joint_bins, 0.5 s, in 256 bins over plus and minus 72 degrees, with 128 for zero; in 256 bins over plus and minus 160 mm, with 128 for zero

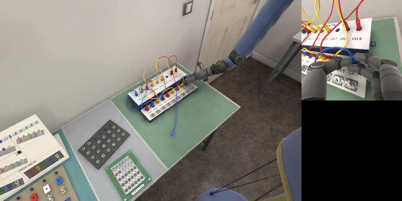R joints 17 96 -89 111 29 -21 -153, 449 -744 64, 71 -13 -70, -47 -82 -32, 0, tips 0 -12 160, 15 15 162, -15 0 157. Torso joints 888. Base. Camera 494 119 921, 15 -60 -79, -98 -20 -4

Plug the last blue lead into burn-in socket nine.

128 127 128 127 128 128 128 0 128 128 128 128 128 128 128 128 128 128 128 128 128
